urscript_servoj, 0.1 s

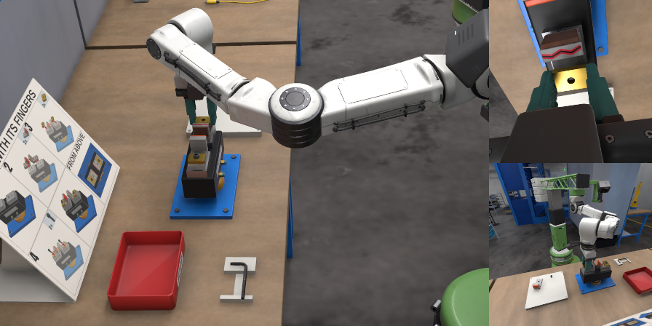R joints 2 83 76 68 -78 -100 -131, 794 -360 153, 0 0 -100, 89 -46 0, 36. Torso joints 407. Base. Camera 1137 988 1117, -24 -75 -62, -93 36 -8
servoj([0.0311, 1.4543, 1.3226, 1.1883, -1.3694, -1.7519, -2.2844])
rq_move(158)
set_torso([0.407])
set_base([0.000, 0.000, 0.0000])

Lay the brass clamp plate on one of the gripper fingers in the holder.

servoj([0.0853, 1.4777, 1.3314, 1.1825, -1.3949, -1.7527, -2.1553])
rq_move(185)
set_torso([0.406])
set_base([0.000, 0.000, 0.0001])
